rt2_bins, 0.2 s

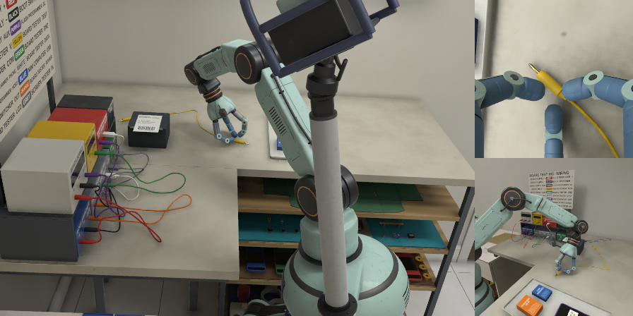R 308 -342 866, -54 1 -84, 84 -2 -54, 19, tips 0 -18 133, 15 9 133, -15 9 132. Base. Camera -117 1117 1683, 24 -83 -51, -95 -31 6

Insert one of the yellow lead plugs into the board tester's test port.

0 127 128 119 128 128 128 220 128 128 128 128 128 128 128 128 128 128 128 128
